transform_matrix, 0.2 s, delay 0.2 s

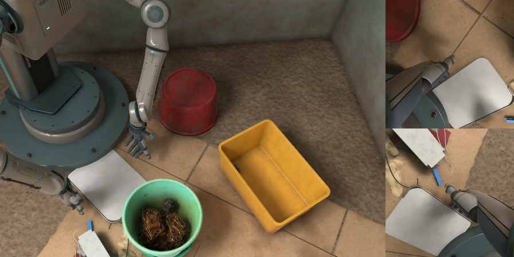R 328 -259 94, 19 76 -62, -20 -58 -79, 0, tips 65 95 79, 23 88 110, 5 93 116, -14 87 111, -33 77 96. L 377 -64 97, -17 -77 -62, -9 -61 79, 0, tips 65 -95 80, 24 -89 110, 5 -93 116, -14 -87 111, -33 -77 96. Camera 925 -647 1516, -24 49 -84, 86 51 5
right matrix: 0.961 -0.203 0.188 0.328 -0.273 -0.584 0.765 -0.259 -0.045 -0.786 -0.616 0.094; gripper: 0.000; thumb: 0.065 0.095 0.079; index: 0.023 0.088 0.110; middle: 0.005 0.093 0.116; ring: -0.014 0.087 0.111; little: -0.033 0.077 0.096
left matrix: 0.982 -0.088 -0.166 0.377 -0.185 -0.610 -0.771 -0.064 -0.033 0.788 -0.615 0.097; gripper: 0.000; thumb: 0.065 -0.095 0.080; index: 0.024 -0.089 0.110; middle: 0.005 -0.093 0.116; ring: -0.014 -0.087 0.111; little: -0.033 -0.077 0.096

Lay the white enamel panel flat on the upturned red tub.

right matrix: 0.961 -0.203 0.188 0.339 -0.273 -0.584 0.764 -0.249 -0.045 -0.786 -0.617 0.051; thumb: 0.065 0.096 0.079; index: 0.023 0.089 0.110; middle: 0.004 0.093 0.116; little: -0.033 0.077 0.097
left matrix: 0.982 -0.088 -0.166 0.382 -0.185 -0.610 -0.770 -0.071 -0.033 0.787 -0.616 0.055; middle: 0.004 -0.093 0.116; little: -0.033 -0.077 0.097
